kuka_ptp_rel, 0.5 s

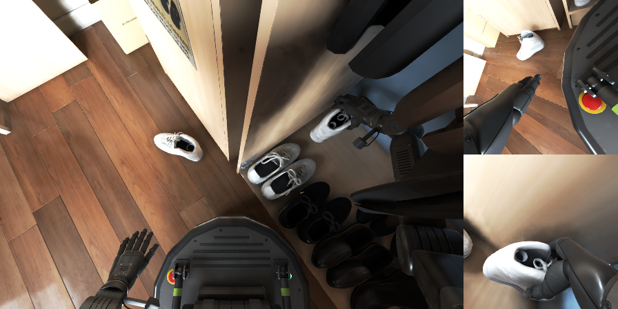R joints 39 30 -1 67 61 -44 -60, 619 -410 187, 18 -10 -98, 85 51 10, 80, tips 16 2 125, 21 95 127, 4 98 125, -13 94 122, -28 94 108. L joints -40 12 3 122 -3 -35 10, 113 285 170, -33 12 -93, -94 1 34, 30, tips 55 -104 75, 27 -144 97, 5 -154 102, -18 -145 97, -40 -123 85. Torso joints 8. Base. Head 0 46. Camera 312 -1 872, 24 0 -97, 0 -100 0

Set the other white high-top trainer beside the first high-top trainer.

R: PTP_REL {A1 -0.70, A2 0.85, A3 0.30, A4 2.87, A5 -1.05, A6 -1.35, A7 2.62}
R: GRIP(63.6)
R: SET_thumb({thumb_x 0.6, thumb_y 3.9, thumb_z -2.0})
R: SET_index({index_x -0.2, index_y -3.2, index_z -1.1})
R: SET_middle({middle_x 0.2, middle_y -2.0, middle_z -1.0})
